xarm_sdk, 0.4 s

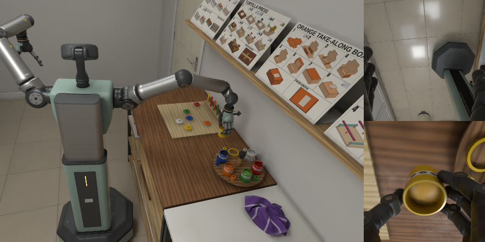R 9 -835 139, -1 0 -100, -96 -27 1, 48, tips 0 -33 145, 23 25 146, 0 33 147, -23 21 146. L 490 412 319, 0 0 -100, 0 -100 0, 126, tips 0 76 145, 23 -74 147, 0 -74 147, -23 -74 147. Base. Camera -1219 -258 1104, 79 -19 -58, -15 -98 12
right.set_servo_cartesian([9.0, -834.7, 138.7, 179.5, 0.0, -74.5])
right.set_gripper_position(324)
right.move_thumb(0.0, -32.8, 144.6)
right.move_index(23.0, 25.2, 146.3)
right.move_middle(0.0, 32.9, 146.6)
right.move_ring(-23.0, 21.1, 146.5)
left.set_servo_cartesian([489.6, 412.5, 319.2, 180.0, 0.1, 0.0])
left.set_gripper_position(850)
left.move_thumb(0.0, 75.7, 144.9)
left.move_index(23.0, -74.1, 146.5)
left.move_middle(0.0, -74.1, 146.5)
left.move_ring(-23.0, -74.1, 146.5)
base.move(0.0, 0.0, 0.0)

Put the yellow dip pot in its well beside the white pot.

right.set_servo_cartesian([-81.3, -876.5, 128.6, 179.2, -0.1, -74.5])
right.set_gripper_position(223)
right.move_thumb(0.0, -18.0, 140.9)
right.move_index(23.0, 17.7, 144.5)
right.move_middle(0.0, 25.2, 145.5)
right.move_ring(-23.0, 11.8, 143.8)
left.set_servo_cartesian([489.7, 412.5, 319.3, 180.0, 0.1, 0.0])
